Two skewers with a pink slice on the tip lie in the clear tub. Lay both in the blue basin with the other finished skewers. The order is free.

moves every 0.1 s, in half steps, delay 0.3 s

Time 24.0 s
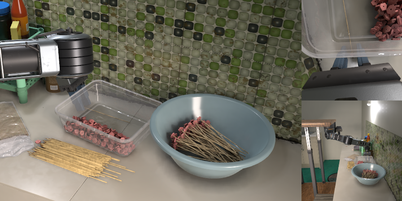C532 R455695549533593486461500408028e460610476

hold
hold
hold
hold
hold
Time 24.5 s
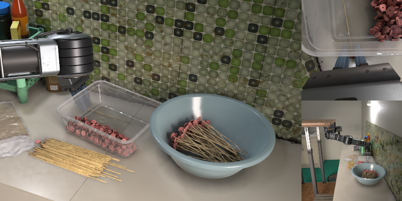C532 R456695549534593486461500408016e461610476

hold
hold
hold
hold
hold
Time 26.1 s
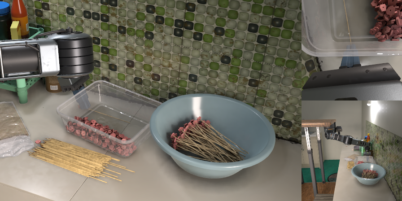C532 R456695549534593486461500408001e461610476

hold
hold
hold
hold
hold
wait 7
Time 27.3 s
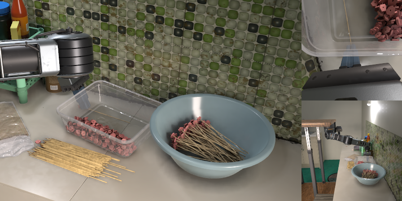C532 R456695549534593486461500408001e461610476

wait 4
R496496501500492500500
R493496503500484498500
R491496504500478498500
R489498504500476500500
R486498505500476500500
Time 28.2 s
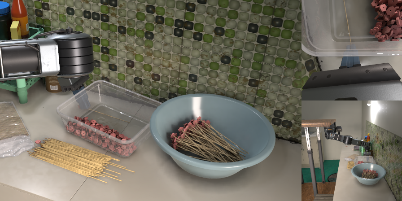C532 R456695549535593486464500407001e461610476

R486496505498474500500
R486496507498474500500
R484498508500476500500
R479498509500476500500
R476496513500476500500
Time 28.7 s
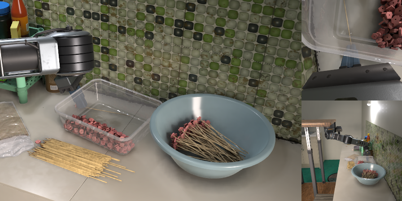C532 R453695550537593494482500402001e461608475

R474496514500484500500
R474498512500490500512
R484498508
hold
hold
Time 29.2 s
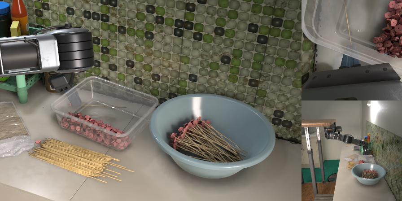C532 R448695553537593501505500400001e460607476

hold
hold
hold
R504496499
R513496499
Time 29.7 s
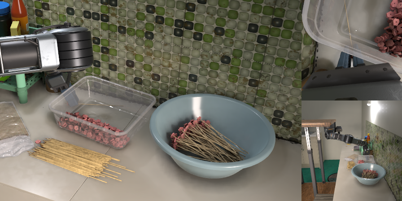C532 R446695555537593502507500400013e460607478

R525498500
R531498501
R533496500
R533496500
R527496500
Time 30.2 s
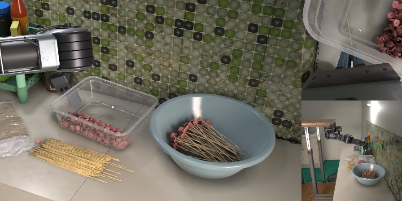C532 R449695555537593502507500400013e460607477

R518496500
hold
hold
R498496500500500498487
hold
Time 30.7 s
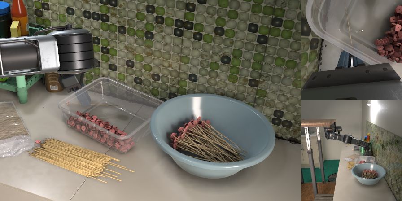C532 R456695555537593502507500400013e461607475

hold
hold
hold
hold
hold
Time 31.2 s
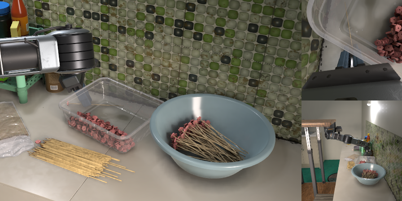C532 R456695555538592503507500400013e461607475

hold
hold
hold
hold
hold
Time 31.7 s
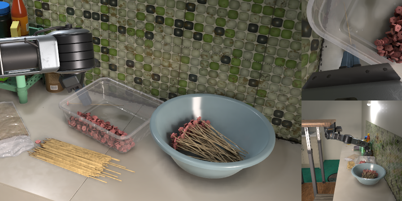C532 R456695555538592502507500400001e461607475

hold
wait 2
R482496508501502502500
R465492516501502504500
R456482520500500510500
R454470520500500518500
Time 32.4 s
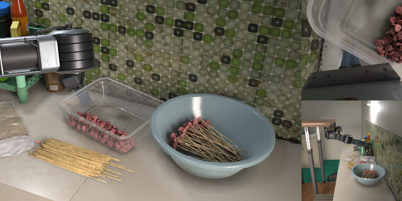C532 R456695556538593502507500400001e461607475

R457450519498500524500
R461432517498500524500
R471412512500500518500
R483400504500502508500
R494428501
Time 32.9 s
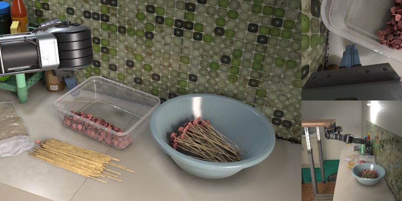C532 R445687561524597502507500400000e460606478

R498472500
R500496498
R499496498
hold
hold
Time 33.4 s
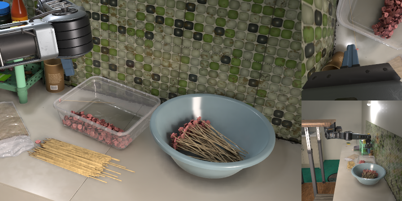C532 R442672562518598501506500400000e460597477

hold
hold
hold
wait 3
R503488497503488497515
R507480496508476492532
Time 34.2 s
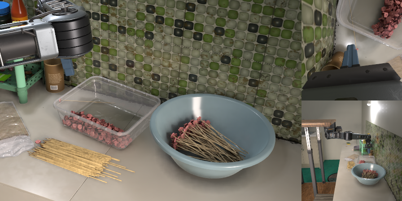C532 R442672562518598501506500400000e460597477

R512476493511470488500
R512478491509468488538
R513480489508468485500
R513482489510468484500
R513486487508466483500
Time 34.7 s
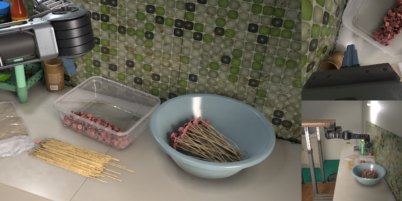C532 R444668561523597510523505403000e461595473

R513490487508468483500
R513492489508468481500
R512496491507468481500
R510500492505470481500
R510502492505470479500
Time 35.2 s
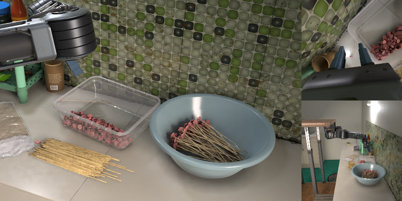C532 R448666558532591527552507415038e463591463

R508504492505470479500
R506506493506472477500
R505510495506472477500
R503516497504474476500
R505526497503480480500
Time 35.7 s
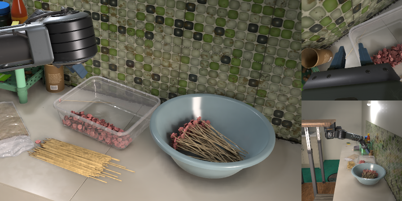C532 R451667556539582541575498433038e464590455

R506534499503486486500
R506534499502492492500
R504528499e501522506
R500514500500500500500e501506504
hold
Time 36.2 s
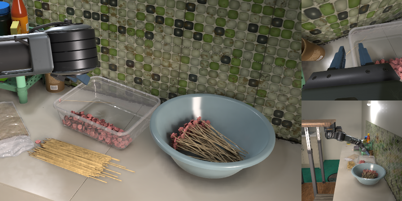C532 R452673556543574551584487448038e465595452

hold
R498496500500500500495
hold
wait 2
R500496498500500500495
hold
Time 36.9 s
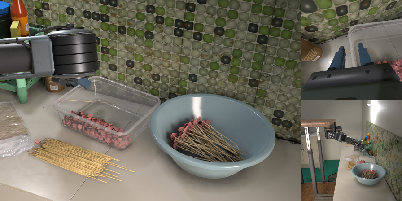C532 R453677556543574552585486449038e466598453

R499496498500500500495
hold
R498498500500500500495
hold
R498496500500500500495
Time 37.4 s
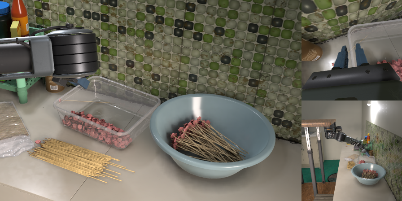C532 R453677556543574552585486449024e466597453

R499496498
R499496498500500500496
hold
R498496500500500500497
hold
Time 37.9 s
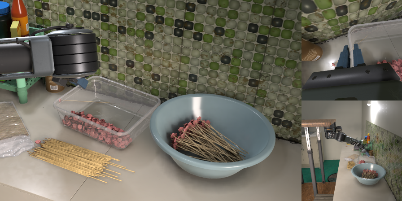C532 R453677556543574552585486449014e466598453

hold
hold
R499490498500502498497
R499486498
R497486495500498500500
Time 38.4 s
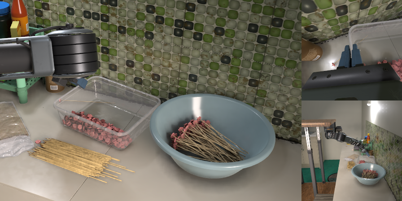C532 R453677556543574552585486449008e466597453

R496488489500496500500
R494492480500494498500
R492496473499492498500
R491500469498492500500
R490500473498492500500
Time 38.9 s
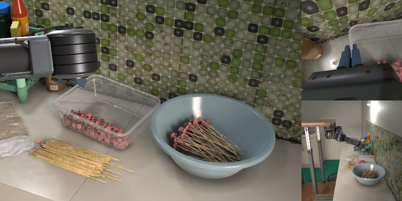C532 R452676555542574553585487450008e466597451

R491506477498494500500e499496485
R493508484
R496508491
R499508496500500500522
hold
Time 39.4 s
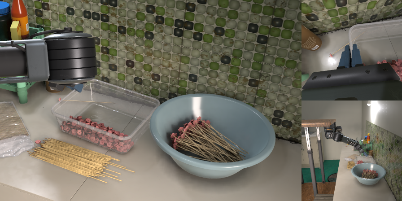C532 R450677549539574555589486456008e466596444

hold
R499500498500500498500
hold
hold
hold
